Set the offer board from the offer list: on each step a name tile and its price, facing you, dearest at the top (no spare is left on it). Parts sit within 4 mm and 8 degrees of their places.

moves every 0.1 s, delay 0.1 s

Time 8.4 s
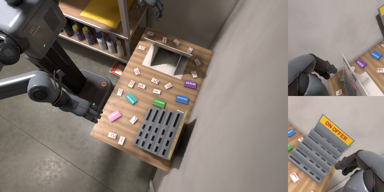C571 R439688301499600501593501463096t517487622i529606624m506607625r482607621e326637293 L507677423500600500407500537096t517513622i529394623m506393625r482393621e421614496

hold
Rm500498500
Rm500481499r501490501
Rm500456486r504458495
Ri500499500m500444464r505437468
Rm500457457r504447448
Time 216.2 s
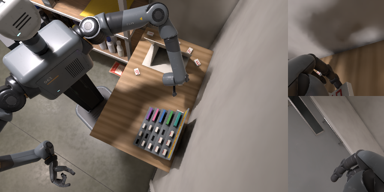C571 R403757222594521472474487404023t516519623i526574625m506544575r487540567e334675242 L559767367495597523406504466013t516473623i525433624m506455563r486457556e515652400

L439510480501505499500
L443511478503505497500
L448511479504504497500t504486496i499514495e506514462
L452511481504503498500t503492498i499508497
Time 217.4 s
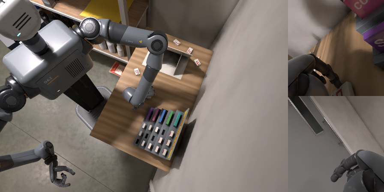C571 R403757222594522472474487404023t516519623i526574625m506544575r487540567e334675242 L510780350503595531403510479014t517474623i525433624m506455563r486457556e516668373

L500501501i499508498
Lt502490498i499510497
Lt502492498i499508498
Lt501497500i500503500
L501500501t500501500i500499500
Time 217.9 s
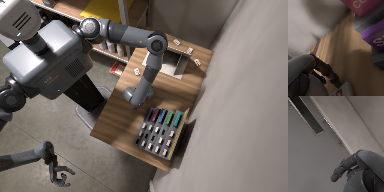C571 R403757222594521472474487404023t516519623i526574625m506544575r487540567e334675242 L510781350503595531403510479013t516473623i525433624m506455563r486457556e516668373

Lt500502500i500499500
L500499501t500502500i500498500
L500498500t500503500i500498500
L500496500t500504500i500496500
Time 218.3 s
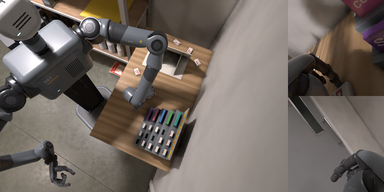C571 R403757222594521472474487404023t516519623i526574625m506544575r487540567e334675242 L510780350503595531403510479016t516475623i526431625m506455563r486457556e516668373

L500490499t500504500i500498500m500501502r500501502
L501483497t500504500i500498500m500501506r500501505
L503475496501501501500m500502507r500501505
L506468496503501502500t501503500i500498500m500501507r500501505
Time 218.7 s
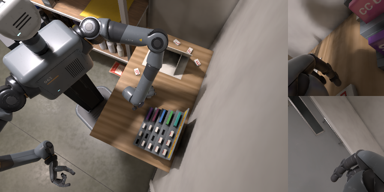C571 R403757222594521472474487404023t516519623i526574625m506544575r487540567e334675242 L510776349503595531403510479021t516479623i526428625m506456566r487458558e517665374

L511460495505503504500i500498500m500500506r500501505
L517455493506504507500i500498500r500501505
L521452492507504512500
L521452491509504518500
